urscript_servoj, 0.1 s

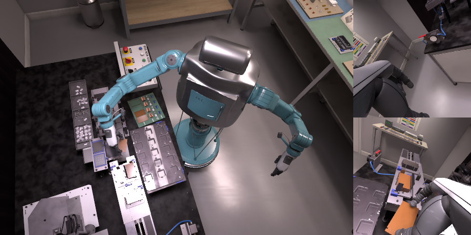R joints 47 44 -16 90 74 -86 -1, 530 -294 479, -14 27 -95, 90 44 0, 35, tips 15 12 124, 15 80 125, 7 44 64. L joints -30 38 65 138 70 -91 -1, 265 465 464, 1 0 -100, -100 -1 -1, 39, tips 15 -10 124, 15 -84 125, 6 -44 74. Torso joints 359. Base. Camera 798 84 1634, -42 -15 -89, -45 89 6
servoj([0.8270, 0.7641, -0.2832, 1.5764, 1.2854, -1.4975, -0.0225]) # right
rq_move(163) # right
set_thumb([0.015, 0.012, 0.124]) # right
set_index([0.015, 0.080, 0.125]) # right
set_middle([0.007, 0.044, 0.064]) # right
servoj([-0.5210, 0.6704, 1.1286, 2.4024, 1.2264, -1.5891, -0.0101]) # left
rq_move(151) # left
set_thumb([0.015, -0.010, 0.124]) # left
set_index([0.015, -0.084, 0.125]) # left
set_middle([0.006, -0.044, 0.074]) # left
set_torso([0.359])
set_base([0.000, 0.000, 0.0000])

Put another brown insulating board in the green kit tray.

servoj([0.5658, 0.9019, -0.1349, 1.7628, 1.3019, -1.4066, 0.0900]) # right
rq_move(203) # right
set_thumb([0.015, 0.020, 0.124]) # right
set_index([0.016, 0.072, 0.125]) # right
servoj([-0.5212, 0.6710, 1.1277, 2.4027, 1.2248, -1.5892, -0.0095]) # left
set_thumb([0.014, -0.009, 0.124]) # left
set_index([0.015, -0.083, 0.125]) # left
set_base([0.000, 0.000, -0.0002])
